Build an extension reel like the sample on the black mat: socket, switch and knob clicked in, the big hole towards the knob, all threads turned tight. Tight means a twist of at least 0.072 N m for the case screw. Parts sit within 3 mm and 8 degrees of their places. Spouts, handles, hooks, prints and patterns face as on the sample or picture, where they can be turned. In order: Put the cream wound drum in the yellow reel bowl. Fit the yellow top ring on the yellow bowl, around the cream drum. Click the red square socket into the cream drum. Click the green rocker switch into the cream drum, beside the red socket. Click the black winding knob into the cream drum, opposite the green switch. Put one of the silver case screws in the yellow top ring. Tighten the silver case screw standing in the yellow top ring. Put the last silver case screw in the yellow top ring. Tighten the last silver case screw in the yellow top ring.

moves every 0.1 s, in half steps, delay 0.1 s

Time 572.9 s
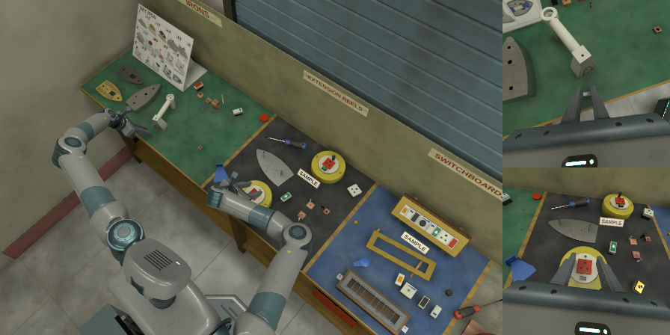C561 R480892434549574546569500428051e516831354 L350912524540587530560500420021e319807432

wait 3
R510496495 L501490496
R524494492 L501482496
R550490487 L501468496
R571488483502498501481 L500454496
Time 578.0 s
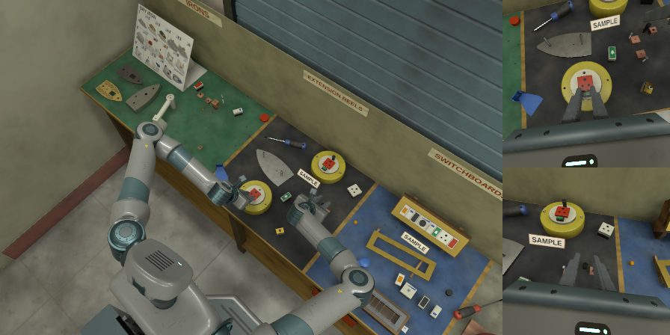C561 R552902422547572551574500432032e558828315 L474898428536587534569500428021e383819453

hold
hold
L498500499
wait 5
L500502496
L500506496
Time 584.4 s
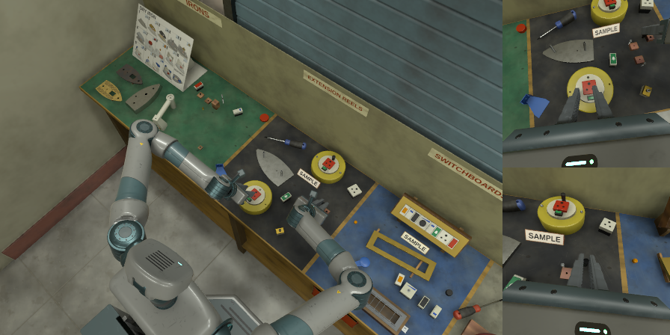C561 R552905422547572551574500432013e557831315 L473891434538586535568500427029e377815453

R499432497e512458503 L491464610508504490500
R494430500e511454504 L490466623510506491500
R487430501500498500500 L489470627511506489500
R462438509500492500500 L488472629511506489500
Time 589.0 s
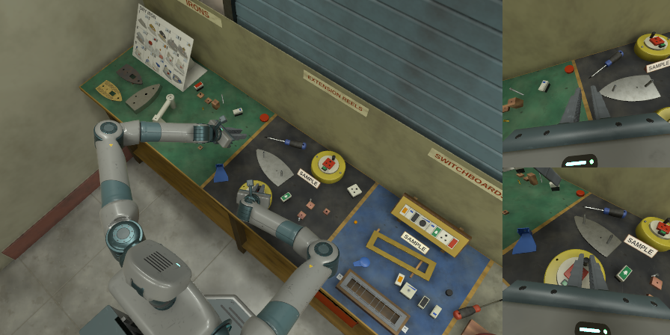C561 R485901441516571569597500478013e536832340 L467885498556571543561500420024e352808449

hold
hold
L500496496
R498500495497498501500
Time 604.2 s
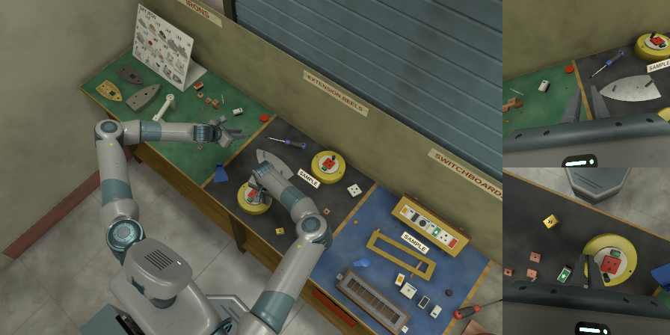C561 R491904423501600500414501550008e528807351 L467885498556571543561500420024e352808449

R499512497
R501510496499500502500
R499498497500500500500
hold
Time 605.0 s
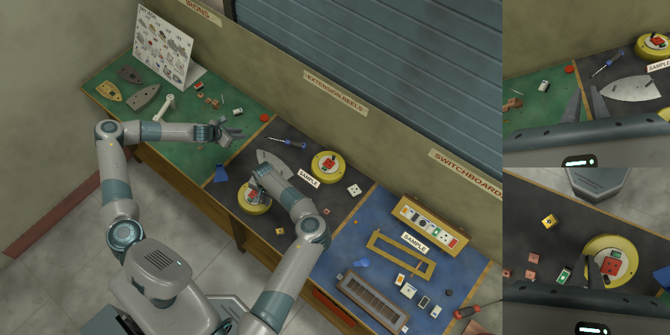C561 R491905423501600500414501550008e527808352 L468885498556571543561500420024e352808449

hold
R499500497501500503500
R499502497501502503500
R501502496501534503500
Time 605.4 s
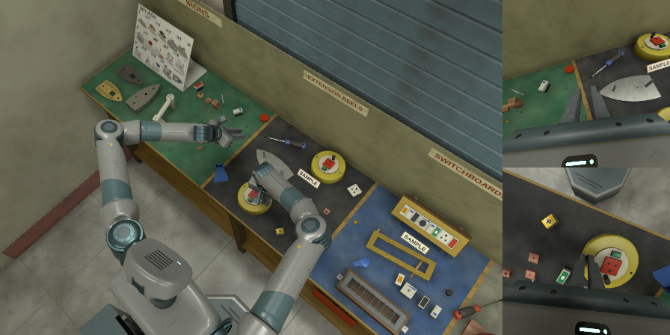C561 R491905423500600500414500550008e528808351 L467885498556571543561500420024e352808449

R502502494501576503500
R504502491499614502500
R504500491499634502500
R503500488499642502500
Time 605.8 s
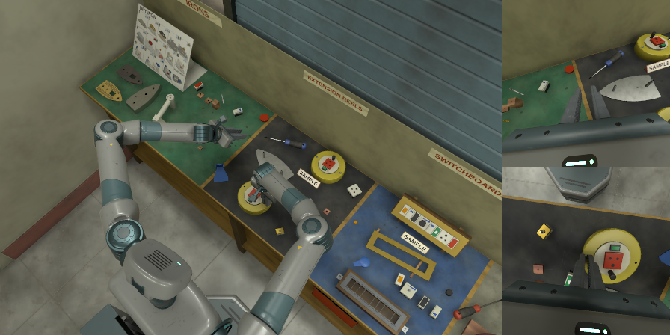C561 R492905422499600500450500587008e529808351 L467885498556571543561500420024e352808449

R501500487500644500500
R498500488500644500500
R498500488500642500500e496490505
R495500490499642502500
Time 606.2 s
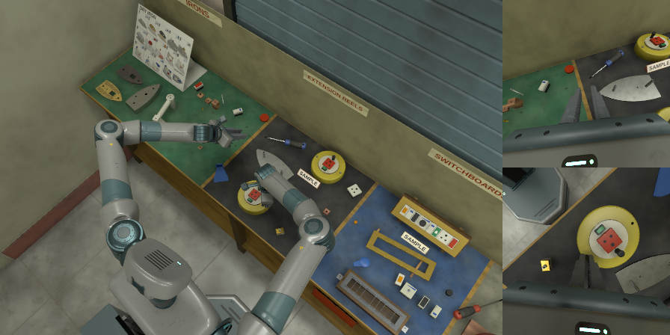C561 R492905421499600501529500596008e530807350 L468885498556571543561500420024e352808449

R494500489499642502500
R493500491497642501500
R492500493497644501500
R490500494497644501500
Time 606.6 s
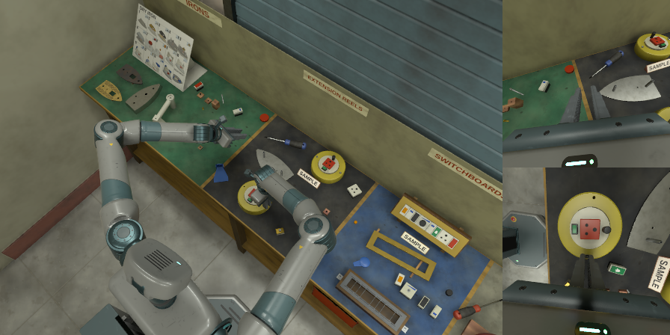C561 R491905420499600500589500545008e530805350 L467885498556571543561500420024e352808449

R491500496499644502500
R490500498500646500500
R489500500499648502500e485490511
R491500501497648501500e482492512
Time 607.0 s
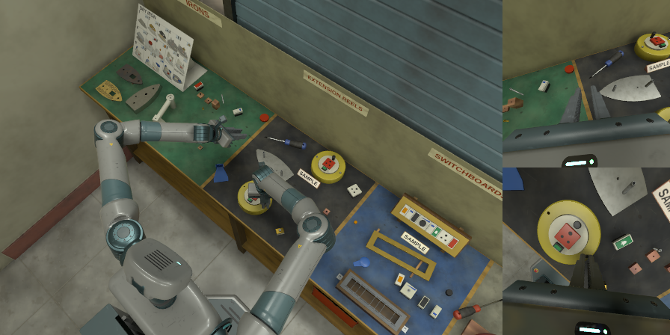C561 R489905420499600501593501464008e529803351 L467885498556571543561500420024e352808449

R493500502499620502500
R496500500500574500510
R496500499500532500504
R499500497
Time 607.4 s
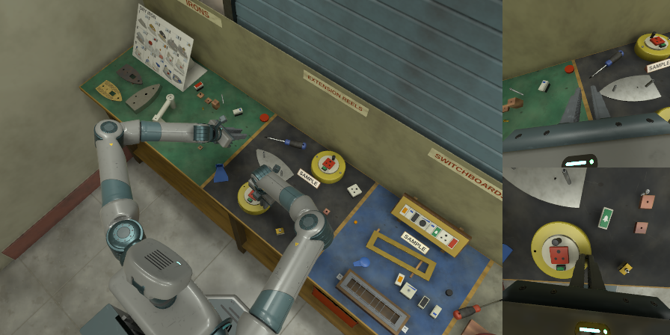C561 R489906420499600500562501421015e527802352 L467885498556571543561500420024e352808449

R501498496500472500500
R504498495500426500500
R506496491502386501500
R507498492502366501500
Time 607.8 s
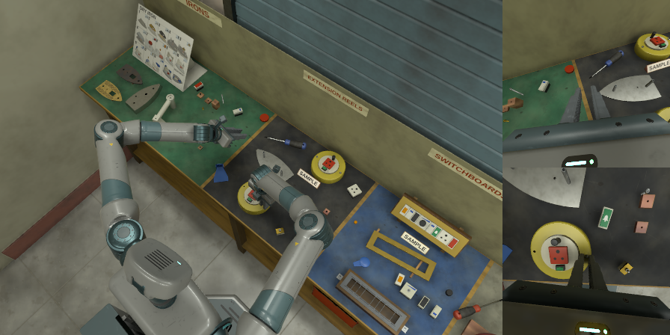C561 R489906420499600500583501444012e528803352 L467885498556571543561500420024e352808449

R509498493503360499500
R510498495503358499500
R509498499503356499500
R508498501500356500500
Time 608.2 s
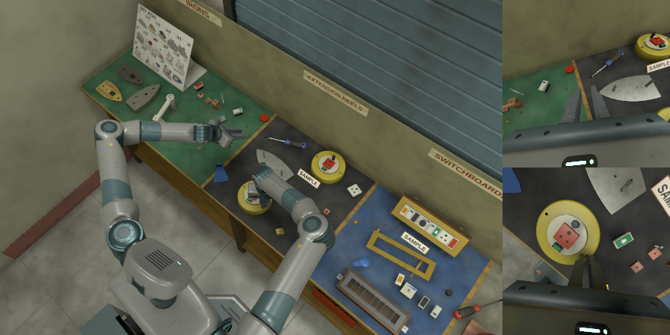C561 R490905419499600501598501521012e530805350 L467885498556571543561500420024e352808449

R506498502500356500500
R507498503500358500500e496508500
R505498504502356501500
R505498504503356499500
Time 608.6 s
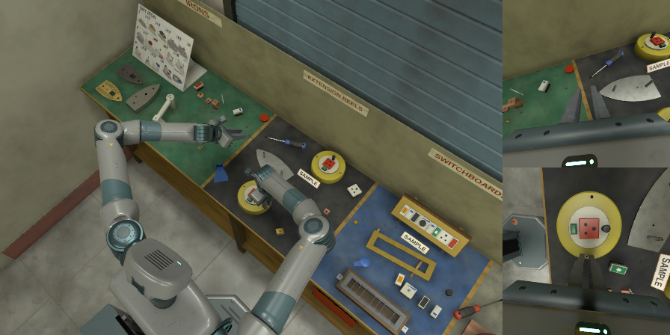C561 R492906420499600500560501580012e530806350 L467885498556571543561500420024e352808449

R500498504503356499500
R500498506503358499500
R498498506502358501500
R498498506500358500500
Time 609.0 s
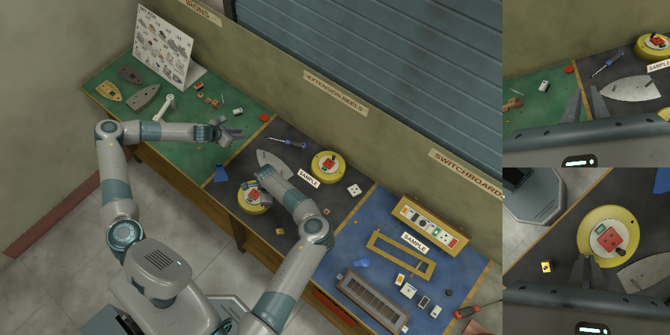C561 R492906422499600501482499598012e530808350 L467885498556571543561500420024e352808449

R497500503500384500500
R497502501501428498500
R498502499
hold
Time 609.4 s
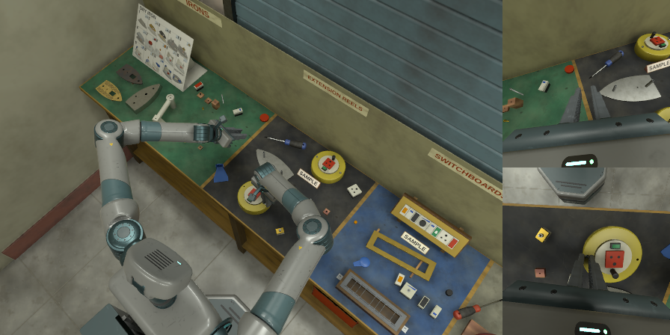C561 R491906422499600500429500570012e529809351 L467885498556571543561500420024e352808449

hold
hold
R501496498
R501492498
hold
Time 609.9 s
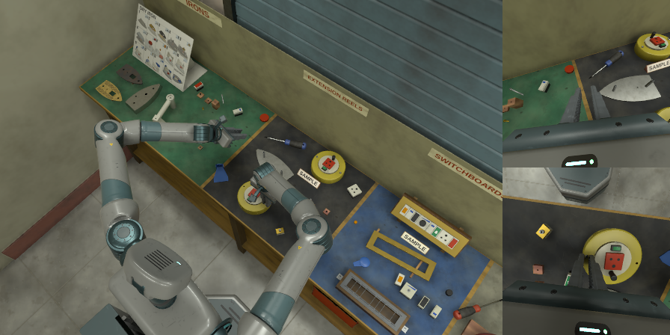C561 R491905423500600500428500569012e528809351 L467885498556571543561500420024e352808449

hold
R500496496
hold
hold
R500498496500500500488
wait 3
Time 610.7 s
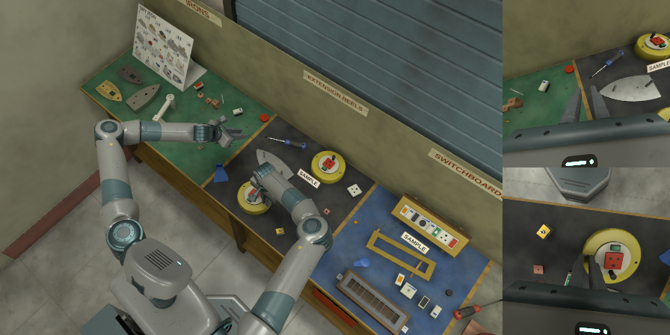C561 R491905422500600500428500569012e529808351 L467885498556571543561500420024e352808449

hold
hold
R501498498500500500500
hold
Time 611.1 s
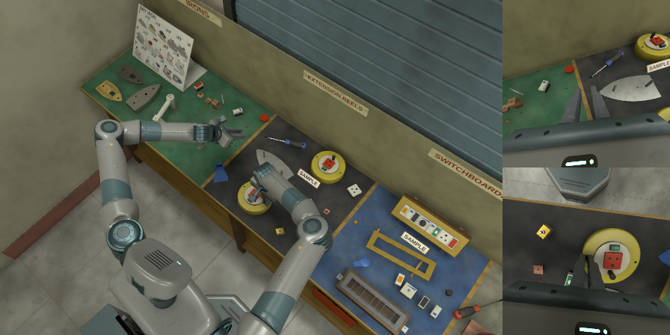C561 R491905422499600500428500569007e529808351 L467885498556571543561500420024e352808449

R501498496500526500500
R502498494500572500500
R504500491500614500500e499494502
R504500489500636500500
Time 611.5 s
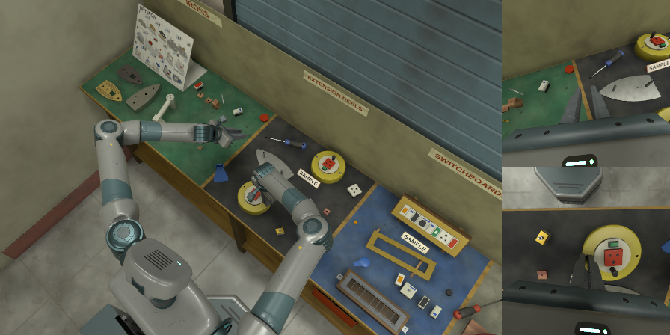C561 R492905422499600500453500588007e529808351 L467885498556571543561500420024e352808449

R503500488500640500500
R501500487500642500500
R498500488500642500500
R496498488499642502500
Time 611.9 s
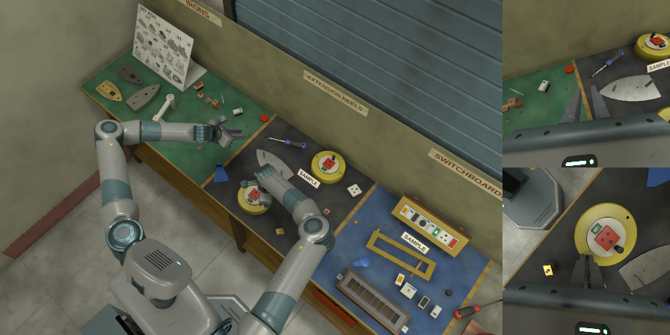C561 R492905421499600501531500595007e530806350 L467885498556571543561500420024e352808449

R495498490497642501500
R493498491497642501500
R493498491497642501500e491492507
R492498493498642499500
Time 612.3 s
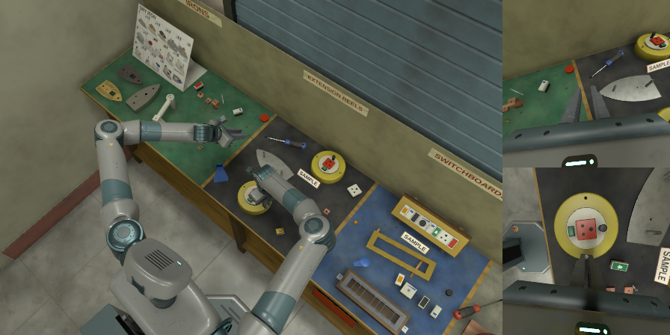C561 R491905420499600500590501543007e530805350 L467885498556571543561500420024e352808449

R491498494500642500500
R491498496498644499500
R490498498499646502500
R492498499497630501500
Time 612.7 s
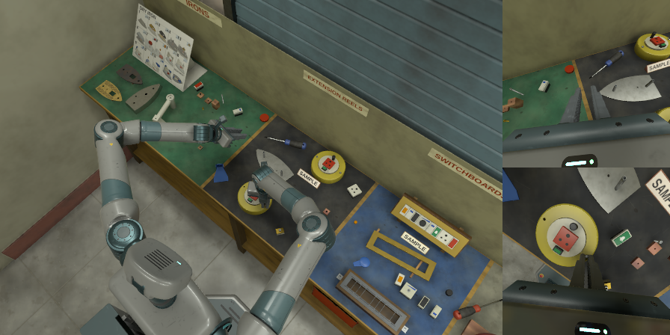C561 R489905420499600500593501463007e529803351 L467885498556571543561500420024e352808449

R494498498499588502500
R497498497500544500510
R497498497500514500505
hold
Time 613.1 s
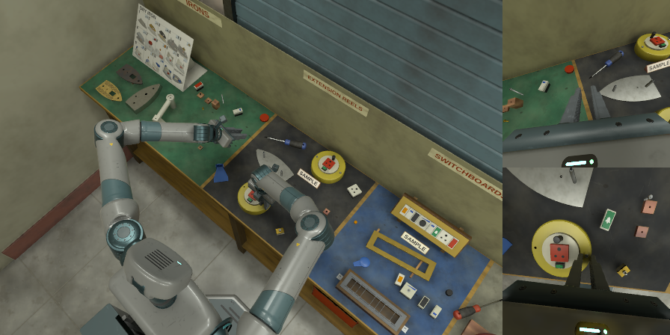C561 R489905420499600500572501430012e528802352 L467885498556571543561500420024e352808449

hold
R501498496500482500500e500518500
R504498495500438500500
R507498494502394501500
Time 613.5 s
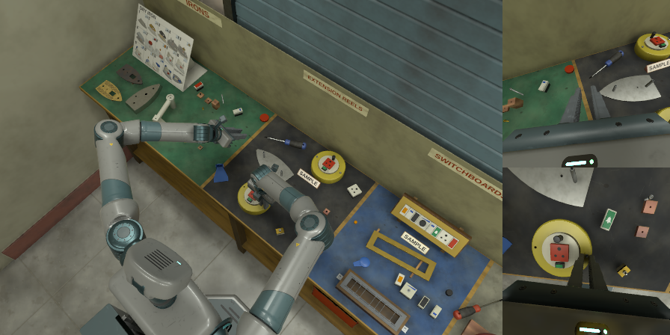C561 R489905420499600500578501438012e528804351 L467885498556571543561500420024e352808449

R509498495502368501500
R510498495503360499500
R508498497503358499500
R507498498503356499500
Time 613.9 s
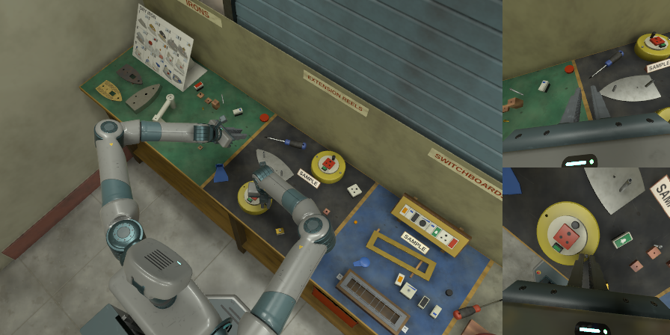C561 R490905419499600500599501510012e530805350 L468885498556571543561500420024e352808449

R506498500502356501500
R507498503500358500500
R507498503500358500500
R507498505503358499500
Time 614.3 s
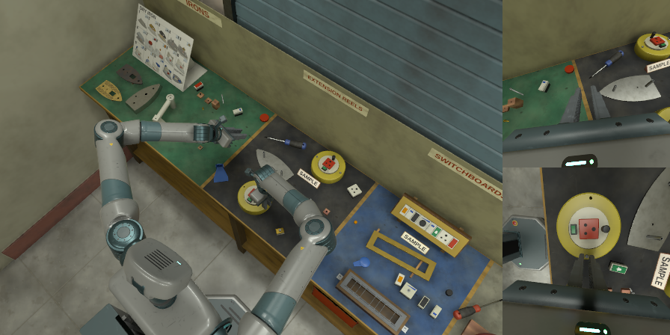C561 R492905420499600500552501585012e530807350 L467885498556571543561500420024e352808449

R502498505503358499500
R502498507503358499500
R500498506501356498500
R498498506500354500500
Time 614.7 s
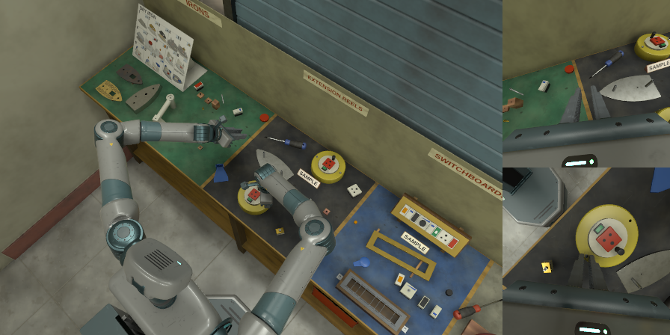C561 R492905422499600500473499596012e530809350 L467885498556571543561500420024e352808449

R496498505500364500500
R495496502502404501500
R497496501502448501500
R499496497
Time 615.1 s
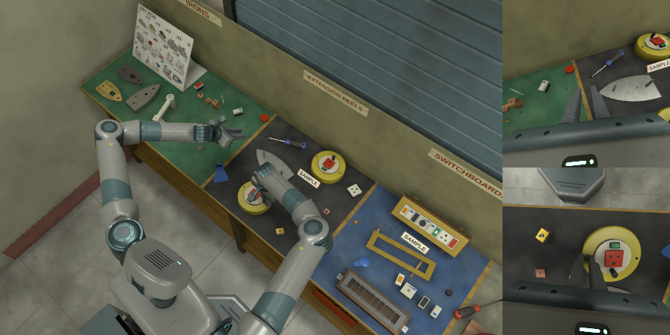C561 R491905423499600500429499571012e529810350 L467885498556571543561500420024e352808449

hold
hold
R501498498500500500488
hold
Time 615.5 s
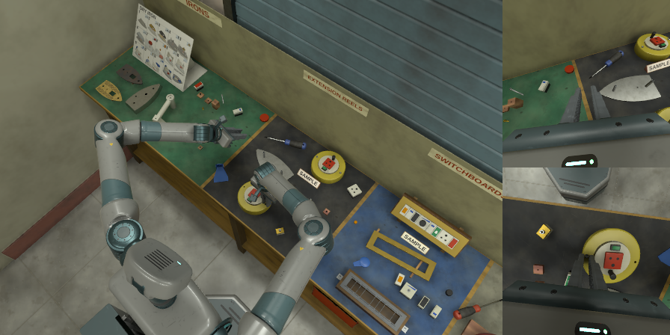C561 R491905423499600500428499569008e529810350 L467885498556571543561500420024e352808449

hold
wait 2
R501498496501530498500
R503498493500576500500
R504500491500618500500
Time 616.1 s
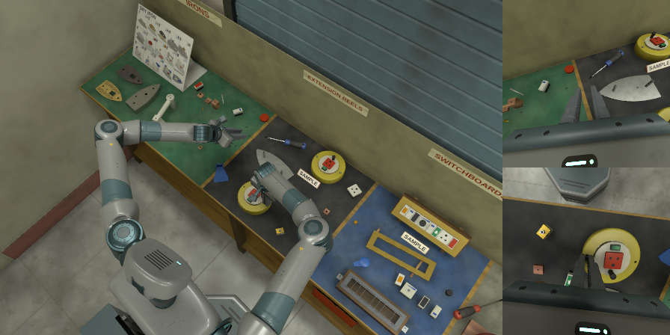C561 R491905422499600500439499579007e529810350 L467885498556571543561500420024e352808449

R503500488500638500500e503494499
R501498487498642499500e500494500
R498498488497642501500e500494500
R498498488497642501500e497496503
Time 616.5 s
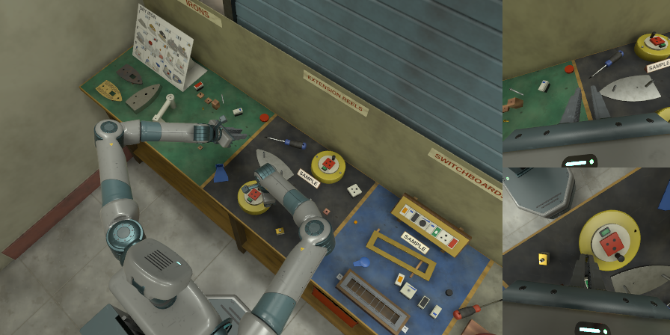C561 R492905421499600500513500599007e530808350 L468885498556571543561500420024e352808449

R495498490499642502500
R494498489500642500500
R493498491500642500500
R492498493497642501500
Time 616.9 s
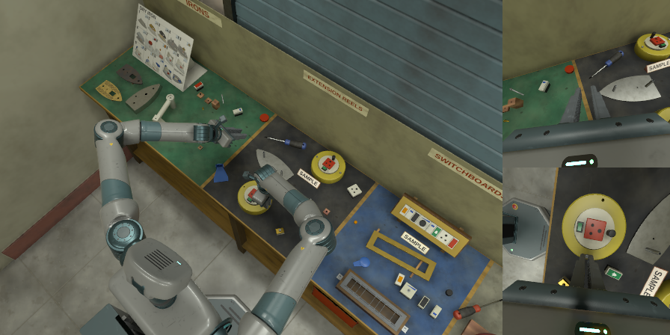C561 R491905420499600501575500566007e531807350 L467885498556571543561500420024e352808449

R491498494497644501500
R491498496497644501500
R490498498500644500500
R491498501500646500500
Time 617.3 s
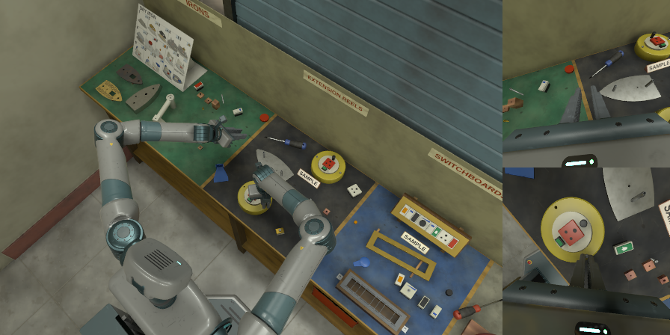C561 R490905419499600500600501491007e530806350 L467885498556571543561500420024e352808449

R493498502500626500500e488492508
R496498500500582500500
R498498499500538500510
R499498497500512500505
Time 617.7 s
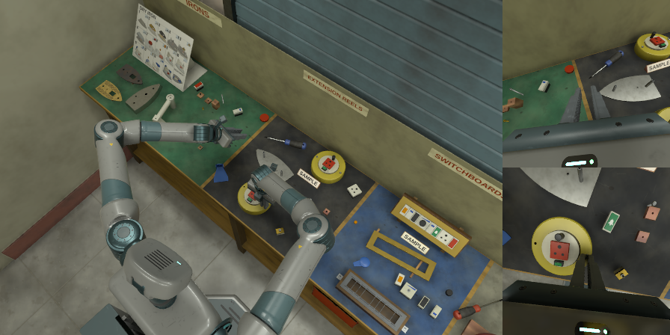C561 R489905420499600500573501431007e529805351 L467885498556571543561500420024e352808449

hold
hold
R501498496500478500500
R504498495500434500500
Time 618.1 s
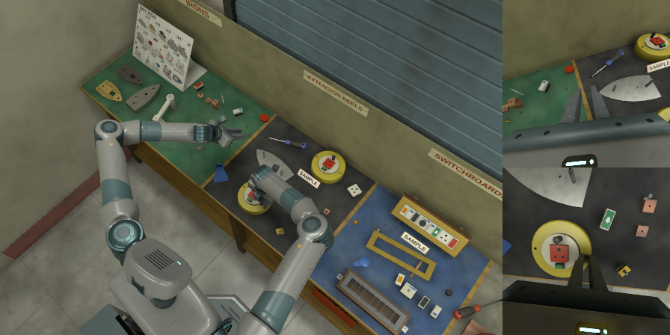C561 R489905420499600500573501432012e529805351 L467885498556571543561500420024e352808449

R507498494502390501500
R507498494502366501500
R509498495503358499500
R508498497503358499500
